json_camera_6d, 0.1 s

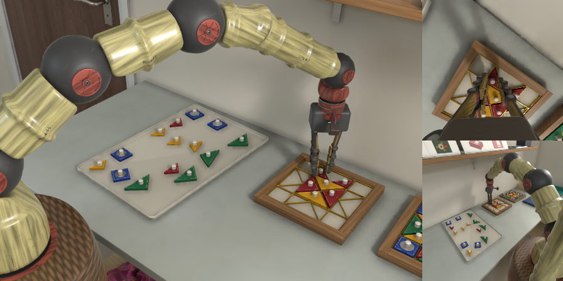R 292 66 1304, 0 83 56, 100 2 -3, 23. Base. Camera 832, 1 -83 -56
{"arm": {"position": [0.292, 0.066, 1.304], "rotation": [0.033, -0.555, 0.831, 0.999, 0.021, -0.026], "gripper": 0.023}, "base": [0.000, 0.000, 0.000]}

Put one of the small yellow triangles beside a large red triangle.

{"arm": {"position": [0.279, 0.048, 1.296], "rotation": [0.042, -0.560, 0.827, 0.999, 0.023, -0.035], "gripper": 0.023}, "base": [0.000, 0.000, 0.000]}
